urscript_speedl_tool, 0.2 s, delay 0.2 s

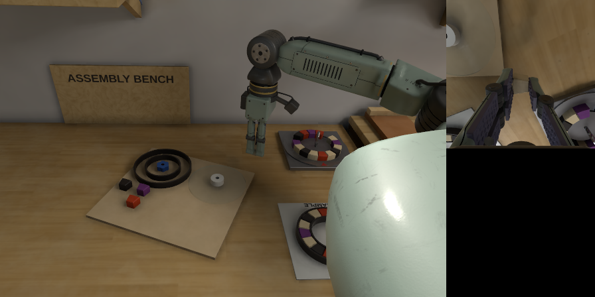R 101 470 699, 0 100 0, 38 0 92, 21. Base. Camera 543, 2 57 82, 100 -3 0

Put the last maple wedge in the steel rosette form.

speedl(in_tool([-0.010, 0.186, -0.001, 0.00, 0.01, 1.73]), a=5)
rq_move(220)
set_base([0.000, 0.000, 0.00])
